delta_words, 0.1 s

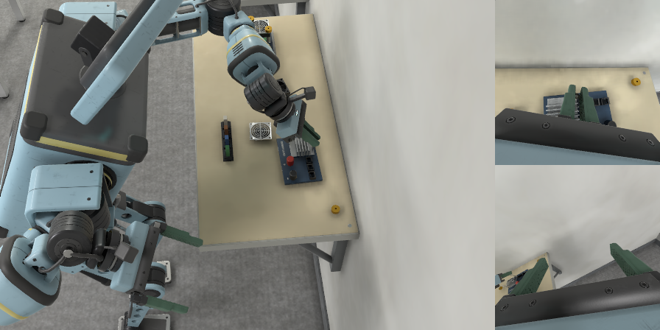R -129 930 422, 86 51 -9, -18 13 -98, 110. L 142 1197 916, 63 76 -12, -18 0 -98, 9. Base. Camera 1272, -2 82 57, 100 3 0

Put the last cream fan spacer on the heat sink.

R right 0 L down 6 tipaway 0 close 9 B500500500
